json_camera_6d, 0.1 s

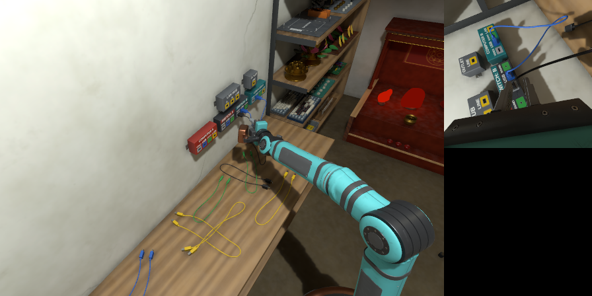R 142 -118 1278, -29 -50 82, -3 86 51, 24. Camera 1037, -6 -73 -68
{"arm": {"position": [0.142, -0.118, 1.278], "rotation": [0.958, -0.119, 0.261, -0.031, 0.860, 0.509], "gripper": 0.024}}

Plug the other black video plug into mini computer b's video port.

{"arm": {"position": [0.166, -0.108, 1.289], "rotation": [0.945, 0.000, 0.327, -0.114, 0.937, 0.331], "gripper": 0.024}}
